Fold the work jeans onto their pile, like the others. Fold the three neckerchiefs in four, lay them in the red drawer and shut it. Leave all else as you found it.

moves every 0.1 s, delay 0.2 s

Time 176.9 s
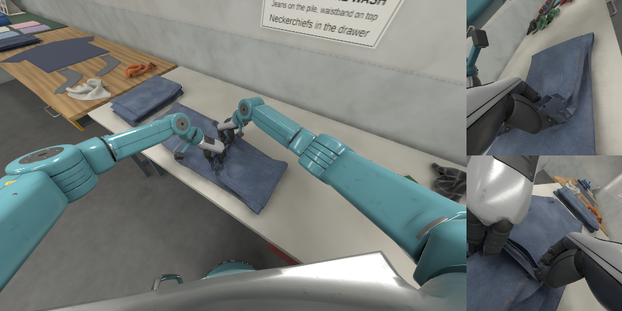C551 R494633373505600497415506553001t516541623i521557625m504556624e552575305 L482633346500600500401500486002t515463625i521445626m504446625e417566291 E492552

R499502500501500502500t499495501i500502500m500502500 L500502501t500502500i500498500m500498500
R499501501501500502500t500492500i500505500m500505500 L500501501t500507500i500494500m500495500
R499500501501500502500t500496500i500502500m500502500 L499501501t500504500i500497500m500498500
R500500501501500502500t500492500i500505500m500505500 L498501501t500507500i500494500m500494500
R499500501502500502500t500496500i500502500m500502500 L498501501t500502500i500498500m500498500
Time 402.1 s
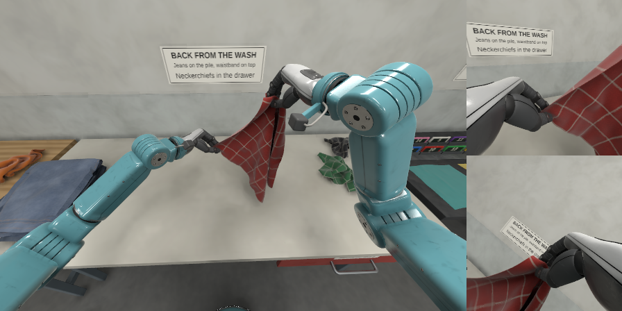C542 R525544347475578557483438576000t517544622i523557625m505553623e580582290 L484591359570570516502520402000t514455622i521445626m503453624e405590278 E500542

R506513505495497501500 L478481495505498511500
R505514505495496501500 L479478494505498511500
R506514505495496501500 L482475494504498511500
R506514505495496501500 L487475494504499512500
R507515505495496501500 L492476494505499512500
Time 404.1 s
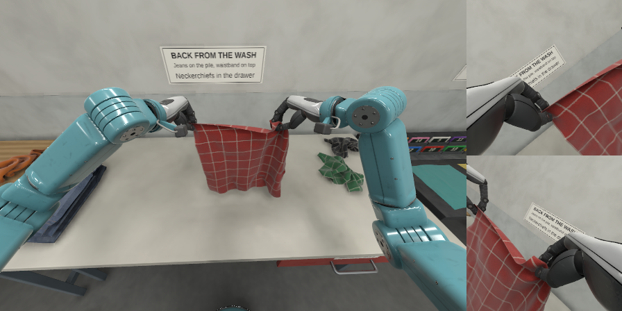C542 R533565353462587530470458585000t517544622i523557625m504553623e588588281 L469565353521589540492543410000t515454622i521445626m503453624e398571288 E500542

hold
hold
hold
hold
hold
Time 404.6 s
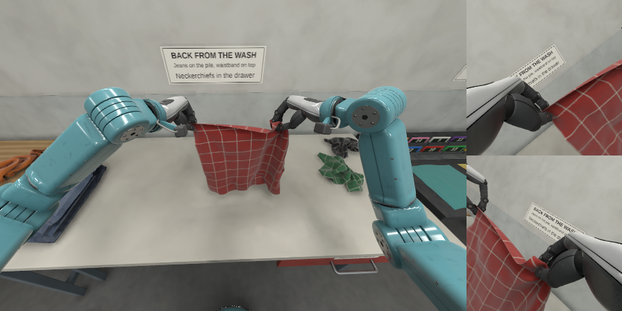C542 R533565353462587530470458585000t517544622i523557625m504553623e588588281 L469565353522589540492543410000t515454622i521445626m503453624e398571288 E500542

hold
hold
hold
hold
hold
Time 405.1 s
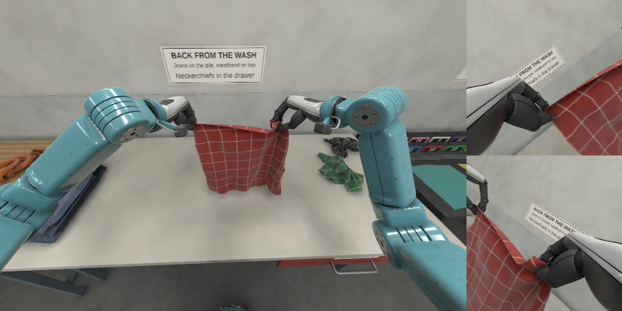C542 R533565353462587530470458585000t517544622i523557625m504553623e588588281 L469565353522589540492543410000t515454622i521445626m503453624e398571288 E500542

hold
hold
hold
hold
hold
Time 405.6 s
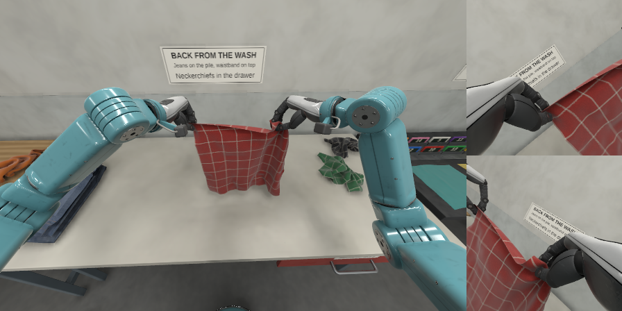C542 R533565353462587530470458585000t517544622i523557625m504553623e588588281 L469565353522589540492543410000t515454622i521445626m503453624e398571288 E500542

hold
hold
hold
hold
hold
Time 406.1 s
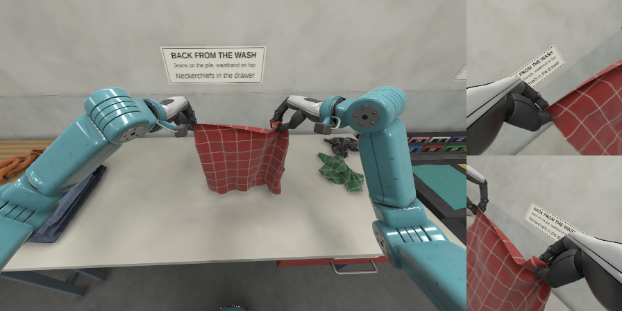C542 R533565353462587530470458585000t517544622i523557625m504553623e588588281 L469565353522589540492543410000t515454622i521445626m503453624e398571288 E500542

hold
hold
hold
hold
hold
hold
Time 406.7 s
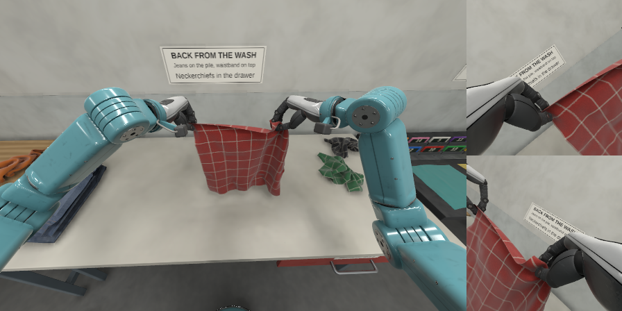C542 R533565353462587530470458585000t517544622i523557625m504553623e588588281 L469565353522589540492543410000t515454622i521445626m503453624e398571288 E500542

hold
hold
hold
hold
hold
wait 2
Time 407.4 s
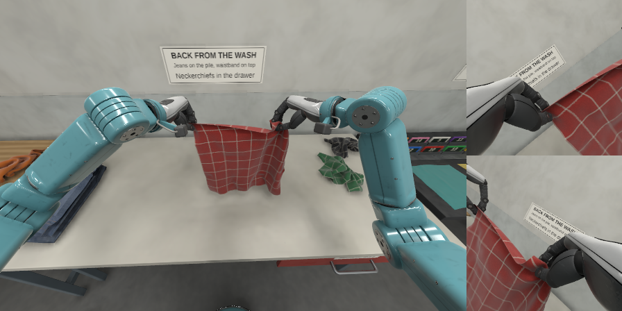C542 R533565353462587530470458585000t517544622i523557625m504553623e588588281 L469565353522589540492543410000t515454622i521445626m503453624e398571288 E500542

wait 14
R500499508 L500499508
R500498517500501499500 L500498517499500501500
R500497526499502498500 L500497526499500502500
R500496531499502498500 L500496531499499502500
R500495532500502498500 L500495533
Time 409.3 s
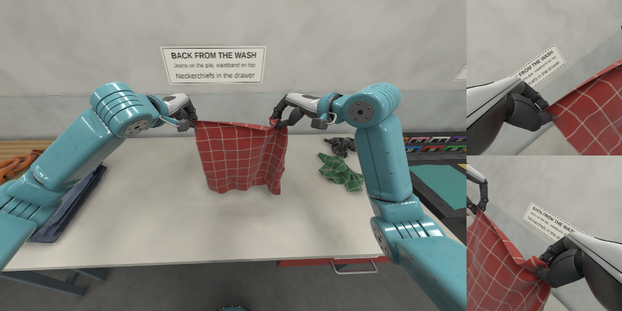C542 R533564357463588530471458586000t517544622i523557625m504553623e587587283 L469564358521590539491542410000t515454622i521445626m503453624e399570290 E500542

R501495532500503498500t502523489 L500495533499499501500e512488512
R500495533500503498500 L500495533499499502500
R500495533500503498500 L499495534
R500495533500503498500t502524488 L499496534500500502500
R500496533500503498500 L499495533500499502500
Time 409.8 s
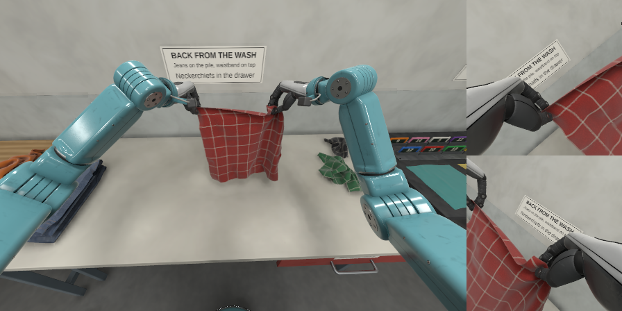C542 R533562374467589530473460588000t517545623i523557625m504553623e582579292 L469562375517591537491539408000t515454622i521445626m503453624e406564296 E500542

R500496533500503498500i497480491 L500495533500499502500
R501496533500503498500 L500495533
R501496530500502498500 L500495531500499501500
R500496527500502498500i491486494m500493497 L499496527500499502500
R500496522 L499497522
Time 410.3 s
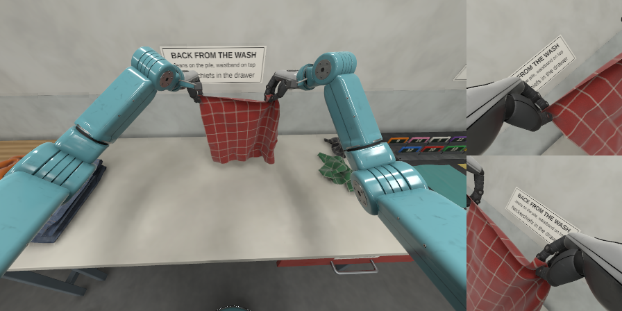C542 R533559393472591530475463589000t516548622i529553624m504554624e573565300 L469559394514592536491538408000t515454622i521445626m503453624e418556303 E500542

R500497517501502499500i492485493 L499498517500500501500
R501499509i494483492 L499498509
R501500503 L500499503
Ri497481491
hold
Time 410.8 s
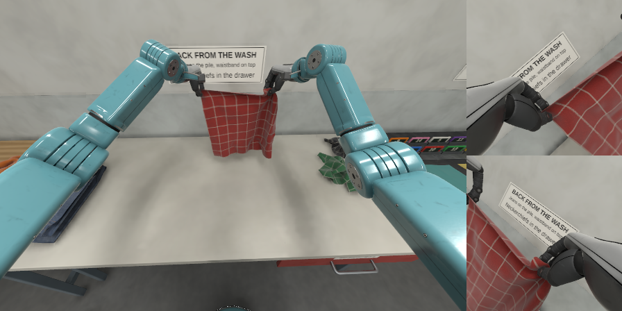C542 R533558400474591531477463590000t512548621i519558626m502556625e569558303 L470558401513593536490537408000t515454622i521445626m503453624e424552305 E500542

hold
hold
L499500500
hold
hold
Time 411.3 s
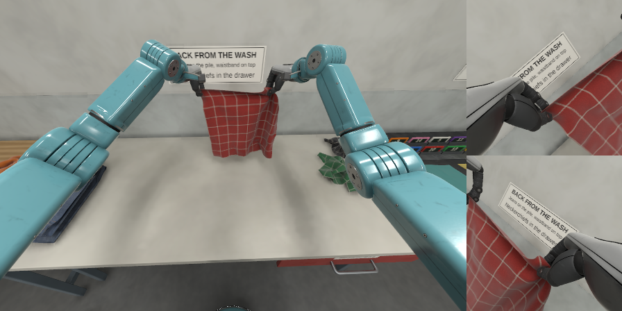C542 R533558400474591532477462590000t514548622i517559626m503556625e569558303 L470558401512592536491537408000t515454622i521445626m503453624e424552305 E500542

hold
R501504500e499504501 L499504500e501505501
R501512501e498513502 L499512501e504518502
R500521501499500500500e498523503 L500521501e506530503
R500528502e499529503 L500528501499500500500e506536503
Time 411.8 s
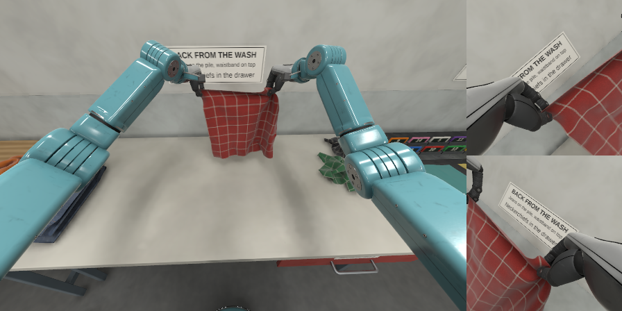C542 R533559400474591532477462590000t514548622i517559626m503556625e569558303 L469559401512592536491537408000t515454622i521445626m503453624e424552305 E500542

R501528501e500531503 L499527501e505535503
R501524500e500529503 L499524500e504533503
R500521499e501527503 L500521500e504531504
R500520500e501526504 L500520500e503529504
R501521500e501527504 L499520500e503530504
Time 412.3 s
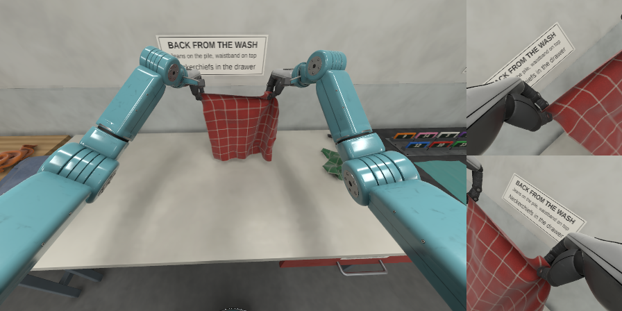C542 R533561397474591531477463590000t514548622i517559626m503556625e569561301 L469561398513593536491537407000t515454622i521445626m503453624e427558303 E500542

R501518499e500526505 L499517500e504529505
R500511499e500522505 L500511499e506526505
R501503499 L500503499501500500500e506515503
R501498499501500500500
hold
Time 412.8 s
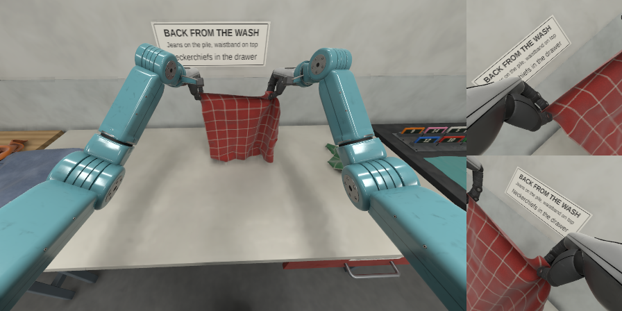C542 R533559393474592531477463590000t514548622i517559626m503556625e569563299 L469558394513593536491537408000t515454622i521445626m503453624e429562301 E500542

L500502499
hold
hold
hold
hold
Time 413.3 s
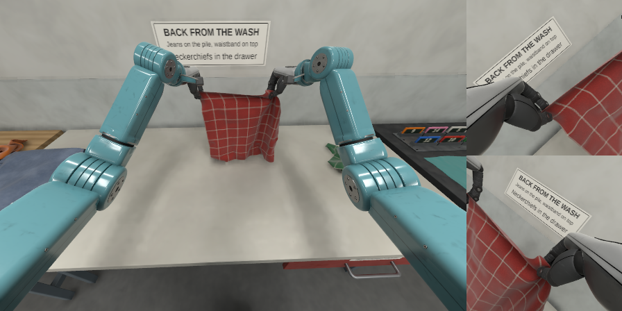C542 R533558393474591532477462590000t514548622i517559626m503556625e569564299 L469558394513592536491538408000t515454622i521445626m503453624e430563301 E500542

hold
hold
hold
hold
hold
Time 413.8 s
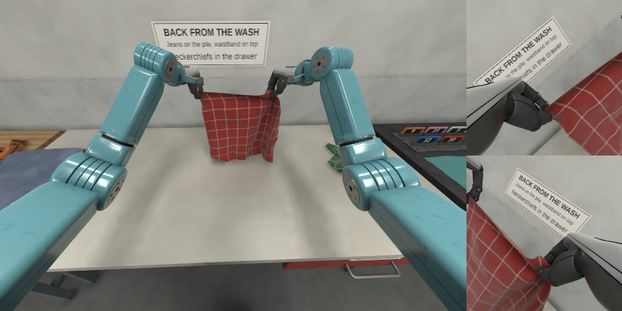C542 R533558393474591532477462590000t514548622i517559626m503556625e569564300 L469558394513592536491538408000t515454622i521445626m503453624e430563302 E500542

hold
R500506496499500499500e506503498 L499507495499499500500e493502499
R500512490498499499500e512507496 L499513490497499501500e487505497
R501519485497499498500 L499520485496500501500e487511495
R501523482496499498500 L500523482496500501500
R500524480496499498500 L500525480495500502500
R500523479496498497500 L500525479495499502500
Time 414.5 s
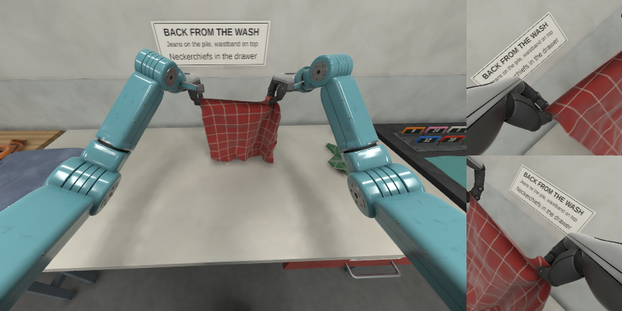C542 R533563388476593529475465591000t514548622i517559626m503556625e572567298 L469563389511594533491534407000t515454622i521445626m503453624e427565300 E500542

R501523479495498497500 L499525478495499502500
R500523479495498497500 L499525478495500502500
R500523478496499497500 L500524478496500501500
R501523477497499497500 L500523477496500501500
R500522477497500497500 L500523477496500502500
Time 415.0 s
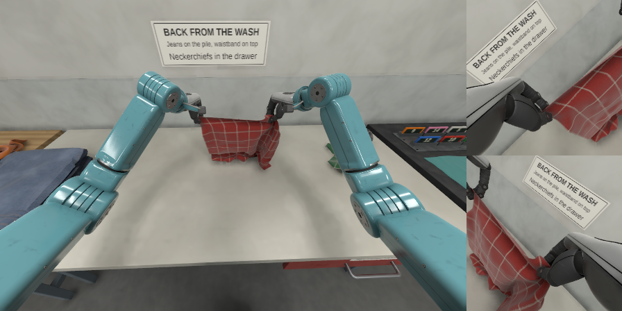C542 R533575377479595521471473592000t514548622i517559626m503556625e576577293 L469575378508596526491527404000t515454622i521445626m503453624e423574296 E500542

R500522477498500496500 L500523477496499502500
R500522477498500496500 L499523477497499501500
R500522476498500496500 L499523476497500501500
R500521475498500496500 L500522475497500502500
R500521475498499496500 L500522475497500502500
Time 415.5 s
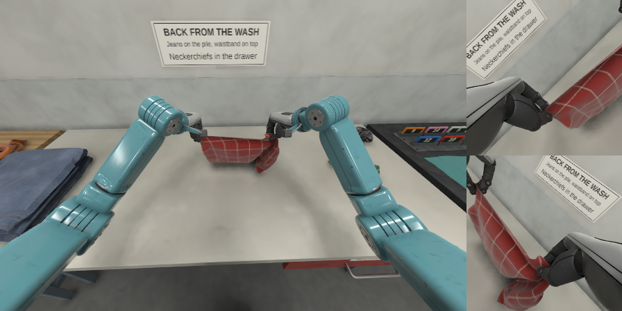C542 R533586365485597518470478593000t514548622i517559626m503556625e580586285 L469587366506597522491522403000t515454622i521445626m503453624e419583290 E500542

R501521475497499496500 L500522475496500501500
R500521475497500496500 L500521475496500501500
R500520474498500496500 L500520474497500502500e491510486
R500519474498500496500 L499520474497499502500
R500518473498500496500 L499519473497499501500
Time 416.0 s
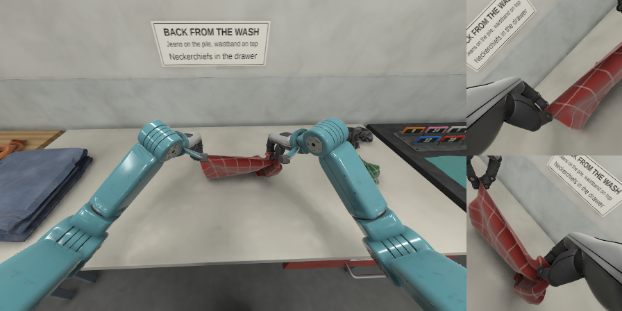C542 R533597352491598515468483593000t514548622i517559626m503556625e583593277 L469597353503599517490517402000t515454622i521445626m503453624e416591282 E500542

R501518473498500497500 L500518473497500501500
R501517473498500498500 L500518473497500501500
R501517473 L500518472
R501517472498500499500 L499517472498500500500
R501516472497500499500 L499516471497500500500
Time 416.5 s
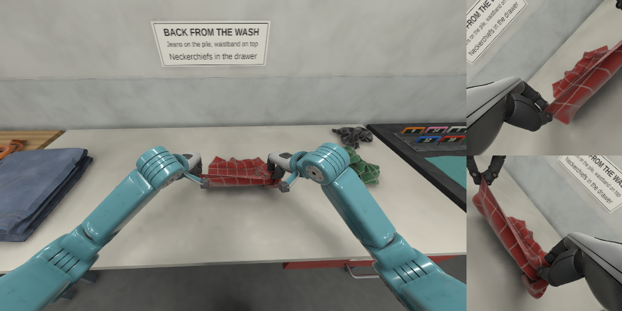C542 R533606338496599513467487594000t514548622i517559626m503556625e587599268 L469606339501599513491513401000t515454622i521445626m503453624e412596275 E500542

R501515471 L499516471
R501514471498500499500 L500515471498500501500
R500513473498500499500 L499514472498500501500
R501511476 L499512475497500500500
R501509480 L500510480e493502489
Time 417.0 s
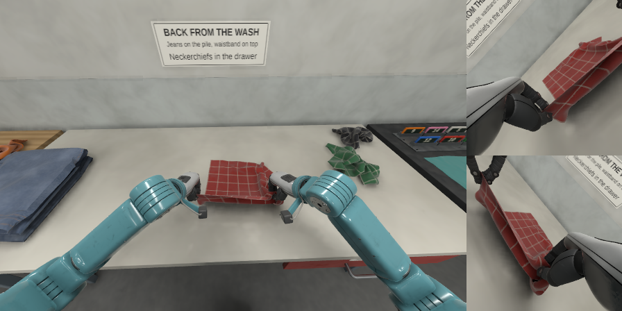C542 R532613323496599510467490594000t514548622i517559626m503556625e590604257 L469614324501599511491511401000t515454622i521445626m503453624e409602265 E500542

R501507485499500499500 L500507485
R501504492 L499504491
R501502497 L499503496
hold
hold
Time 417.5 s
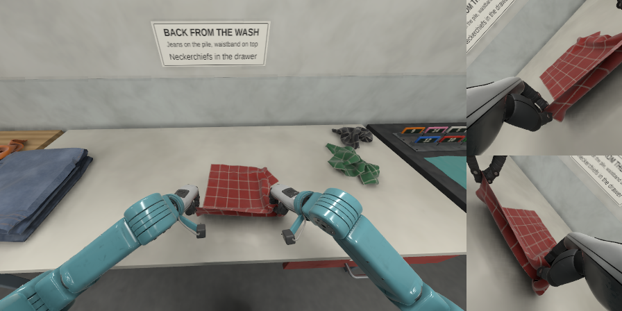C542 R532617316497600508467491594000t514548622i517559626m503556625e592606250 L468617317501600509491509401000t515454622i521445626m503453624e406603260 E500542

hold
B498503500
B491511500
B482523500
B474534500
B468541500
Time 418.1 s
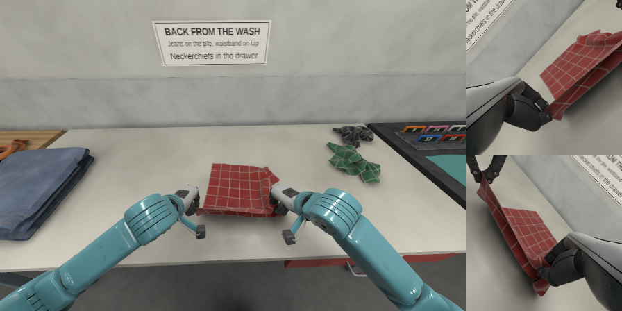C542 R532617315497600508467491594000t514548622i517559626m503556625e593606250 L468617316501600508491509401000t515454622i521445626m503453624e406603260 E500542

Li498522490 B464545500
B464546500
B467542500
B473535500
Lm501505497 B481525500
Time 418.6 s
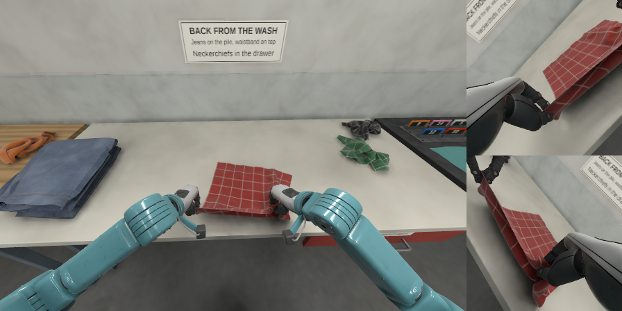C542 R532617316497600508467491594000t514548622i517559626m503556625e595606252 L468617317501600509491509401000t516454622i523446626m504454623e409603262 E500542

B490513500
hold
hold
L501501500
hold
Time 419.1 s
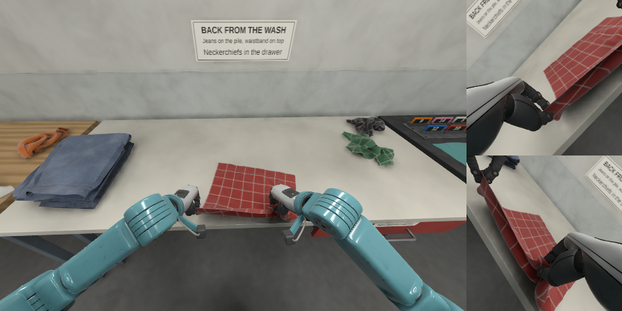C542 R532617316497600508467491594000t514548622i517559626m503556625e592606249 L468617316501600509491509401000t516454623i523446626m503454623e406603259 E500542

hold
hold
hold
R500498499500503500500 L500498506500501500500
R500496499499506500500 L501496513499502500500
R500495499498509500500 L502494520498503500500
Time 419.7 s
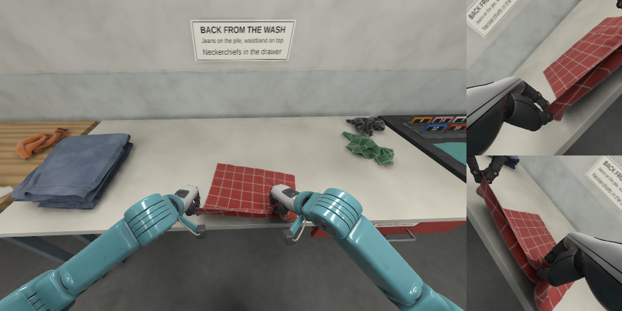C542 R532617316497600508467491594000t514548622i517559626m503556625e592606249 L468617316501600509491509401000t516454623i523446626m503454623e406603259 E500542

R500493499498511499500 L503494524498504500500
R499492499498512499500 L503493526498504500500
R500492501498512499500 L503492526498504500500
R502491507498511500500 L504490526498504500500
R505489514497510500500 L505489526498504500500
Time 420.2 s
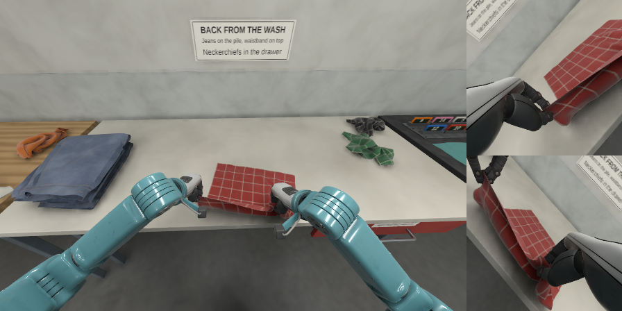C542 R532614315499600506483494598000t514548622i517559626m503556625e586608252 L469614326501600506486506401000t516454623i523446626m503454623e409600267 E500542

R507488523497510499500 L507489526497504500500
R509489528498509499500 L508489525497503500500
R509491530498509500500 L508491525498503500500
R509494529498509500500 L507494524498503501500
R507499526497508500500 L506499523497502501500
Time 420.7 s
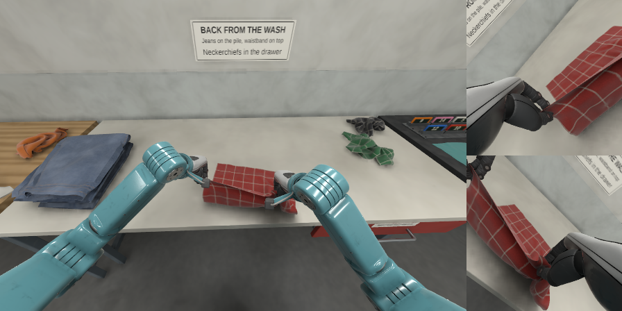C542 R535608325500600502503498600000t515548622i517559626m503555625e578605264 L473608341500600501479501402000t516454623i523446626m503455623e416594280 E500542

R507504524496507500500 L505504522496501500500
R506509522496507500500 L505509522496500500500
R506512522497507500500 L505513522497500501500
R506515521497507501500 L505515521497500501500
R505516521497506501500 L504517520496500501500
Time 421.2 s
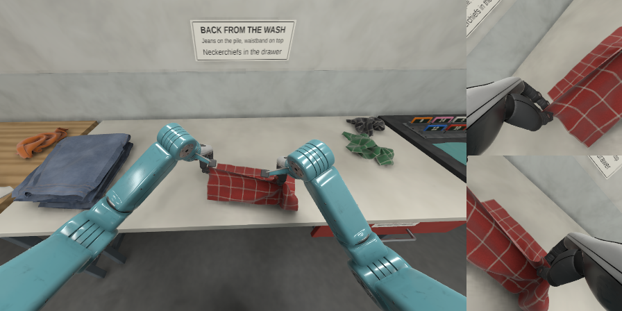C542 R538609336499600496515505599000t515548622i517559626m503555625e575602271 L476609351499600496477496403000t516454623i523446626m503455623e421590285 E500542

R505517520497506501500 L504518519496500501500
R505517519496506501500 L504518519497500501500
R505515519496506501500 L504516519497500500500
R504513518497506500500e500491511 L503514518497500500500
R504512517497506500500e505489512 L503512517497500501500
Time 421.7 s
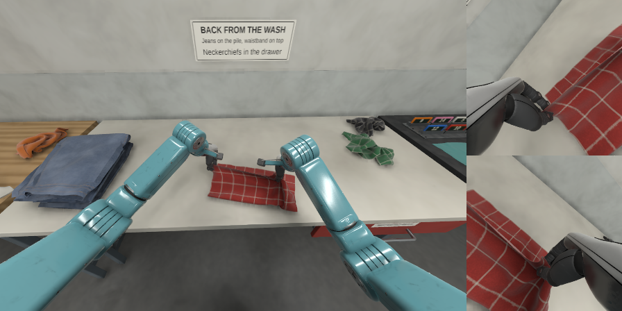C542 R541617346496599489527512596000t515548622i517559626m503555625e571600274 L478617361497599489477489403000t516454623i523446626m503454623e429586290 E500542

R505511517497506501500e503489511 L504512516497500501500
R505510517498506502500e501489510 L504511516497500501500
R504510516498505502500e502488511 L503510516497500500500
R505510515497505501500e501489511 L503510516497500500500
R504509514497505501500e499489511 L503510515497500501500
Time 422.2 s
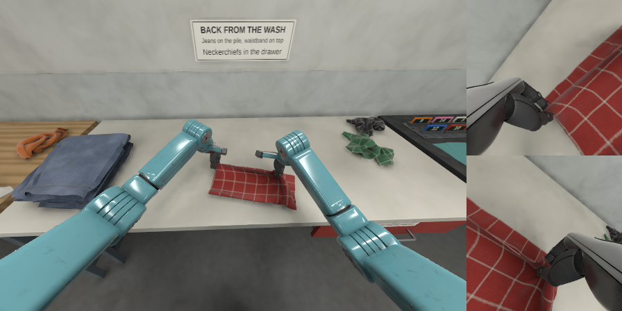C542 R542623355493598484537518591000t515548622i517559626m503555625e571595280 L480623370496598483477482404000t516454623i523446626m503454623e437580294 E500542

R503507513498505501500e499489510 L503509513498500501500
R503506511498504501500e499490509 L503507511498500501500
R503505509498504501500e498493506 L502506509
R502504507499503501500e497495504 L501504507499500500500
hold
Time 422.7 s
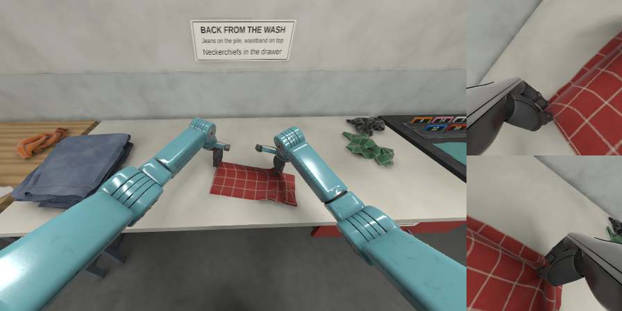C542 R544627362490597479544523587000t515548622i517559626m503555625e571589286 L482627377495597477477477405000t516454623i523446626m503454623e449569299 E500542

R501501501
hold
hold
R501500500
R501500500t503518491i503479491m502493496
